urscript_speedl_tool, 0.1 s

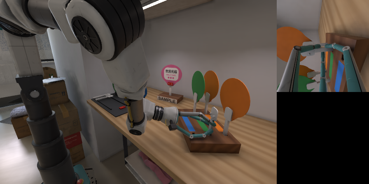R 280 303 446, 96 26 -9, -18 84 51, 21, tips 0 -16 199, 13 7 199, -17 9 200. Base. Camera 1209, -1 31 95, 100 4 0

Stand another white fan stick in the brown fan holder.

speedl(in_tool([0.000, 0.005, 0.003, 0.00, 0.00, 0.00]), a=5)
rq_move(225)
set_thumb([0.000, -0.019, 0.001])
set_index([0.013, 0.009, 0.000])
set_middle([-0.010, 0.004, 0.003])
set_base([0.000, 0.000, 0.00])
